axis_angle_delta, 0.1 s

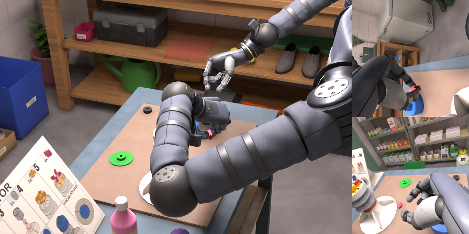R 451 -230 201, 1 82 -57, 100 -1 0, 7, tips 15 31 124, 15 63 125, 7 43 74, -10 40 66, -21 39 60. L 398 -34 183, 29 -42 -86, 82 58 0, 0, tips 15 -36 124, 16 -55 125, 7 -45 63, -10 -42 57, -22 -42 51. Base. Camera 17 1151 1040, 31 -78 -54, -94 -35 -4

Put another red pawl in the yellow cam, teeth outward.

right position: 0.0 0.0 0.0; gripper: 0.8; thumb: 0.0 0.0 0.0; index: 0.0 -0.1 0.0; middle: 0.0 0.0 0.0; little: 0.1 0.0 -0.1
left position: 1.9 2.4 3.5; rotation: 0.10 0.05 -0.99 9.3; thumb: 0.2 -1.1 -0.3; index: 0.2 1.1 -0.4; middle: 0.0 0.0 0.0; ring: 0.0 -0.1 -0.1; little: 0.0 0.0 0.0
base: 0.0 0.0 0.0
